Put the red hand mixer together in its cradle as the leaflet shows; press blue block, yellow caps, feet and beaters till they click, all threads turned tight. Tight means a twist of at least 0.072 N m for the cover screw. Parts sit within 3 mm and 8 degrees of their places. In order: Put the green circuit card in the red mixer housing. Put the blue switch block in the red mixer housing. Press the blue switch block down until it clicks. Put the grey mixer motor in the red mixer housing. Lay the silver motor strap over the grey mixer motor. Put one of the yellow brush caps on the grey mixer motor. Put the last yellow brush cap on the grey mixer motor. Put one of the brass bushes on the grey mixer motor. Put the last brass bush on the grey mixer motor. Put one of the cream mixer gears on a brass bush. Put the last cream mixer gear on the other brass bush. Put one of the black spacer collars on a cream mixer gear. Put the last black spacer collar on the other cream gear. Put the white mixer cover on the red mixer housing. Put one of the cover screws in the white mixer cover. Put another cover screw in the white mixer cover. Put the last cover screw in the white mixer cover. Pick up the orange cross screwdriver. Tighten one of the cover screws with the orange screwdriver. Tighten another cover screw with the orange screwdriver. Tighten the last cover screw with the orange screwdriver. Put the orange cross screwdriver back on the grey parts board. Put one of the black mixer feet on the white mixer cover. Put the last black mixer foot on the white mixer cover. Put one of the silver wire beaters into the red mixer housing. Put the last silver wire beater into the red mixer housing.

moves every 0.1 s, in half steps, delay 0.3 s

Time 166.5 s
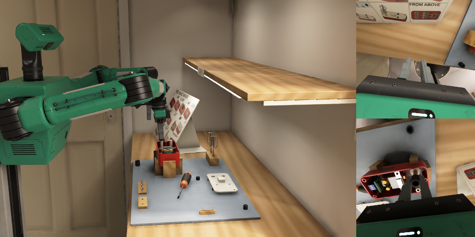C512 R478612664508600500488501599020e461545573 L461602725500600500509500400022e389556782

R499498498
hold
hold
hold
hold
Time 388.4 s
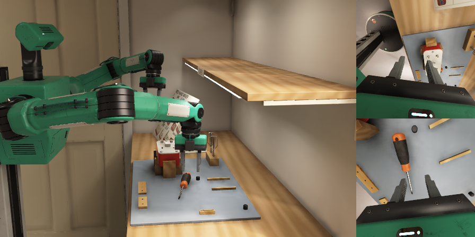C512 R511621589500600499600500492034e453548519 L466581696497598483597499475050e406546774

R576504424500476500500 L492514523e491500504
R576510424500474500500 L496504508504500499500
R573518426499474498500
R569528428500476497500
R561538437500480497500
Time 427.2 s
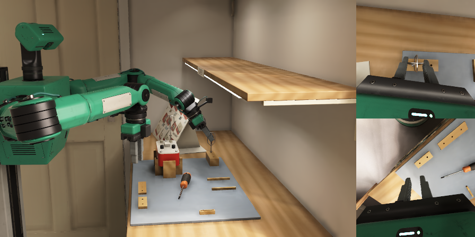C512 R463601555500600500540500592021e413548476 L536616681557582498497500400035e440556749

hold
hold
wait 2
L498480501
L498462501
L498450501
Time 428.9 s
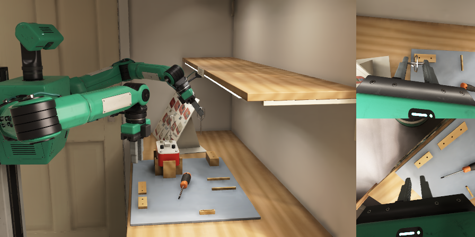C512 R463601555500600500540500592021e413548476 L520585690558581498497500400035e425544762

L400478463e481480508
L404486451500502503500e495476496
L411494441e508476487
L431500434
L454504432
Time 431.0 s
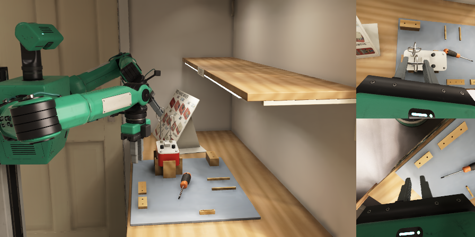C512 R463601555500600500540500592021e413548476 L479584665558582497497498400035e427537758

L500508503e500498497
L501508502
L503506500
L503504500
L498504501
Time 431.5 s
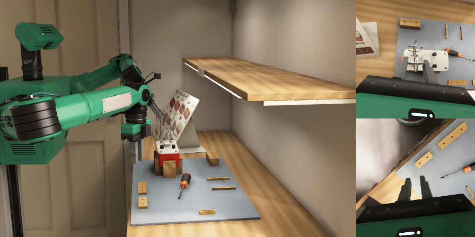C512 R463601555500600500540500592021e413548476 L480587666558582497497498400035e427538758

L496504501
L496506501
L496506501
L497506500
L498506501
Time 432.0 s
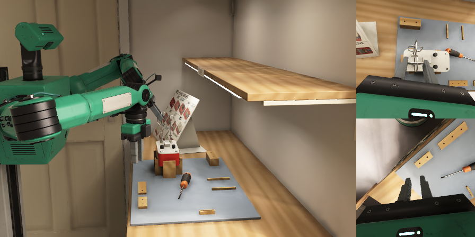C512 R463601555500600500540500592021e413548476 L480589666558581497497498400035e428539758

hold
L498498501
hold
hold
hold
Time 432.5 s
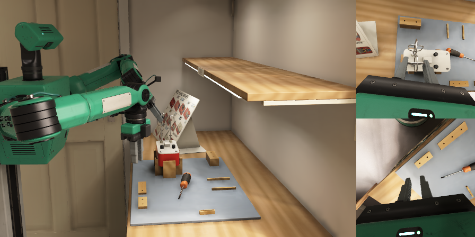C512 R463601555500600500540500592021e413548476 L480590666558581497497498400035e428539758

hold
hold
L496504501
L496508501
L497512502
L498516501
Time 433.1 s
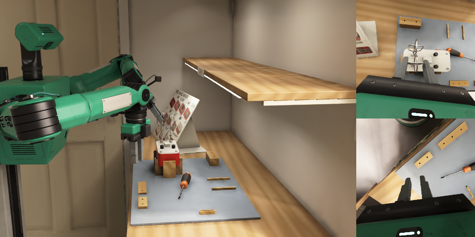C512 R463601555500600500540500592021e413548476 L480590666558581497497498400035e428539758

L498516501
L498516501
L498518501
L498520501
L498520501
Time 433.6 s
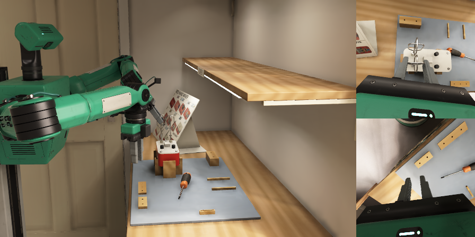C512 R462601555500600500540500592021e413548476 L480592665559581497497498400035e429540758

hold
L498504501
L498498501
L498496501
hold
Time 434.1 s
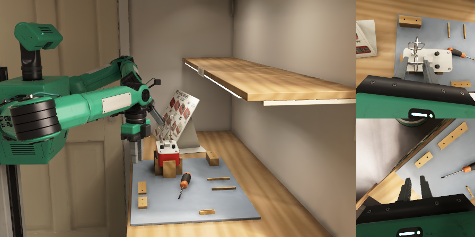C512 R463602555500600500540500592021e413548476 L480593665559581497497498400035e429541758

hold
hold
hold
L497498502500500500510
L497498502500500500508
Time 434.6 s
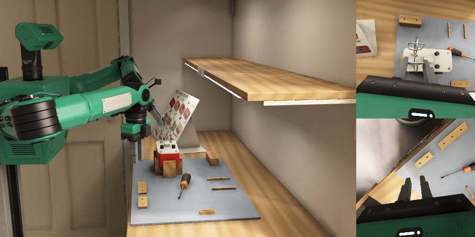C512 R463601555500600500540500592021e413548476 L480593665558581497497498400035e429541758

hold
hold
L498496501
L498478501
L497460500
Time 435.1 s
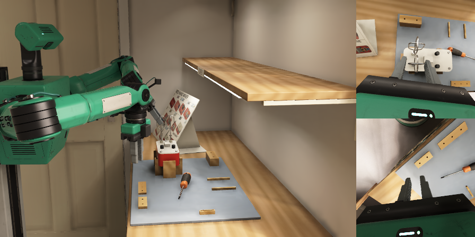C512 R463601555500600500540500592021e413548476 L480593666558582497497498400043e429541758

L497448500
L497444502500500503500
L487452512500500507500
L471464525500500514500e473482514
L450476543501500526500
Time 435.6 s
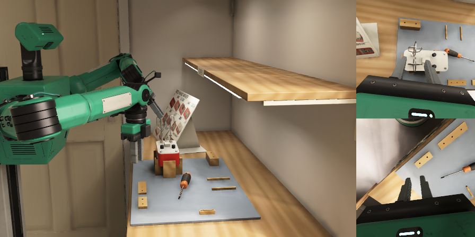C512 R463601555500600500540500592021e413548476 L480583666557582497497498400043e427537758

L428486561504500537500
L416500572503500542500
L413512577503500545500
L411520576504500547500
L418528568504500544500e452528536
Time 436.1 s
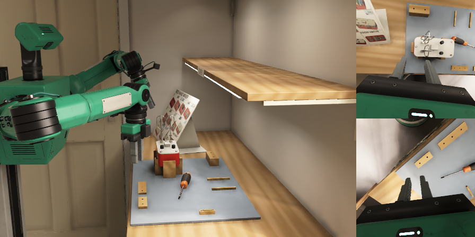C512 R463601555500600500540500592021e413548476 L465578678534594498497499400043e415536766

L438534551502500533500
L457536533501500522500
L477524516503500510500
hold
L497498500501500502500
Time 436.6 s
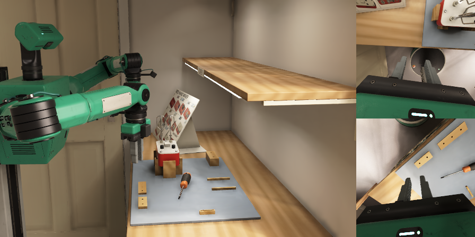C512 R463601555500600500540500592021e413548476 L447586694501600499497499400043e403544775

hold
hold
L498500501
hold
hold
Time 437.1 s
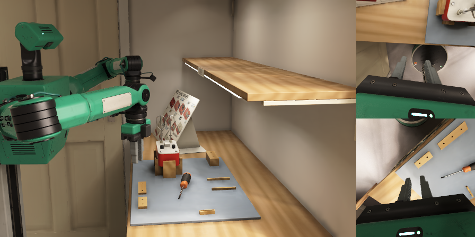C512 R463601555500600500540500592021e413548476 L446586694500600500497500400043e403545776

hold
hold
hold
hold
hold
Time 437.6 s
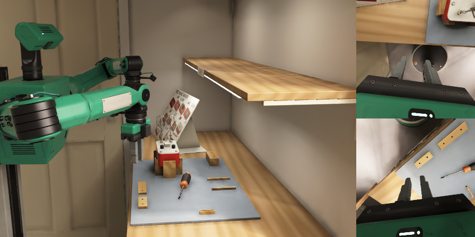C512 R463601555500600500540500592021e413548476 L447587694500600500497500400043e403545776

done
